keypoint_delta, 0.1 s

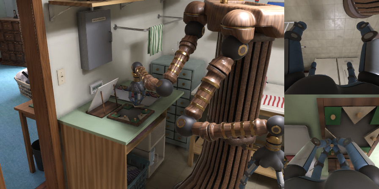R -34 886 1910, -1 100 1, -96 0 -27, 9, tips 0 -14 179, 14 0 179, 0 15 179, -14 0 179. L 539 823 955, 0 100 0, -23 0 97, 195, tips 0 110 179, 110 0 179, 0 -110 179, -110 0 179. Base. Camera 959, 0 39 92, 100 -1 0

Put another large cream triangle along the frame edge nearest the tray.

R500502500492499495509500500t500508496i488500494m500488494r512500493 L500500501 B500500500
